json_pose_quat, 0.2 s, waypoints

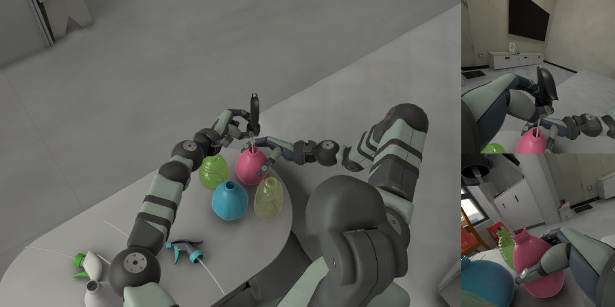R 450 -337 500, 32 91 -25, 95 -33 1, 70, tips 13 -6 105, 18 74 105, 3 79 105, -10 83 102. L 452 -329 660, -54 -70 -47, -75 66 -11, 23, tips 16 -19 105, 19 -53 105, 6 -56 105, -9 -36 47. Camera 42 234 1624, 35 -41 -84, -76 -65 1
{"right": {"position": [0.450, -0.337, 0.500], "rotation": [0.352, -0.643, -0.462, -0.500], "gripper": 0.070, "thumb": [0.013, -0.006, 0.105], "index": [0.018, 0.074, 0.105], "middle": [0.003, 0.079, 0.105], "ring": [-0.010, 0.083, 0.102]}, "left": {"position": [0.452, -0.329, 0.660], "rotation": [0.448, 0.327, -0.792, 0.255], "gripper": 0.023, "thumb": [0.016, -0.019, 0.105], "index": [0.019, -0.053, 0.105], "middle": [0.006, -0.056, 0.105], "ring": [-0.009, -0.036, 0.047]}}

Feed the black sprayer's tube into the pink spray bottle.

{"right": {"position": [0.450, -0.334, 0.500], "gripper": 0.055, "thumb": [0.011, 0.031, 0.105], "index": [0.017, 0.050, 0.102], "middle": [0.003, 0.066, 0.104], "ring": [-0.010, 0.077, 0.103]}, "left": {"position": [0.452, -0.329, 0.632], "rotation": [0.448, 0.328, -0.792, 0.255], "gripper": 0.009, "thumb": [0.017, -0.054, 0.091], "index": [0.017, -0.038, 0.099], "middle": [0.004, -0.037, 0.096]}}
